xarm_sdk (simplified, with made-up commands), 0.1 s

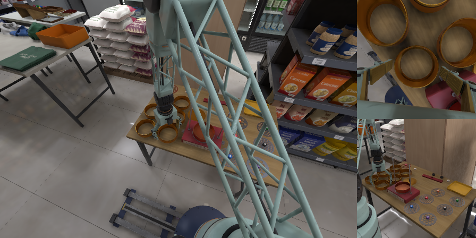R 512 483 36, 0 0 -100, 79 -61 0, 163. Base. Camera 51 235 854, 58 21 -79, 34 -94 0
arm.set_servo_cartesian([512.4, 482.8, 35.6, -180.0, -0.1, 52.2])
arm.set_gripper_position(785)
base.move(0.0, 0.0, 0.0)

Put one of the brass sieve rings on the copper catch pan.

arm.set_servo_cartesian([512.3, 482.7, 35.8, -180.0, -0.2, 52.2])
arm.set_gripper_position(693)
base.move(0.0, -0.2, 0.0)
